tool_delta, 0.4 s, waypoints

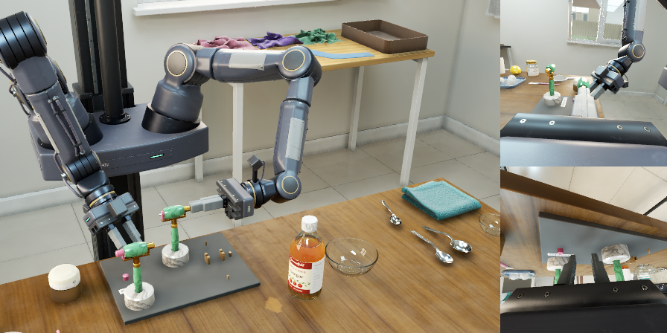R -246 745 1069, 56 70 -45, 63 0 77, 26. L -111 656 1111, -91 0 -42, -42 0 91, 0. Base. Camera 794, 1 45 89, 100 -2 0

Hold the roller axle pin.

R497486503509500509500 L500500500500500500501 B500500500
